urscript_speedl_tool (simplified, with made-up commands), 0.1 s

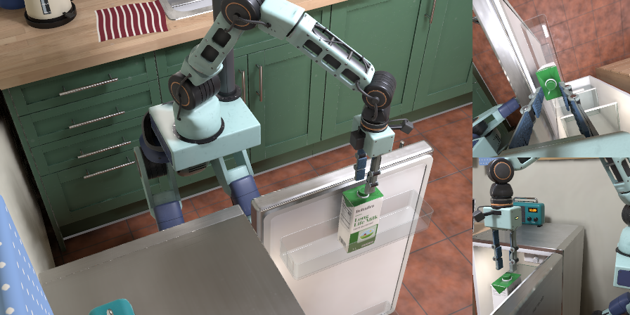R 288 1091 1082, 0 100 0, 35 0 -94, 40. Camera 1987, -2 68 73, 100 4 0

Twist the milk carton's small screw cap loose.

speedl(in_tool([0.006, 0.002, 0.055, 0.00, 0.00, 0.00]), a=5)
rq_move(181)
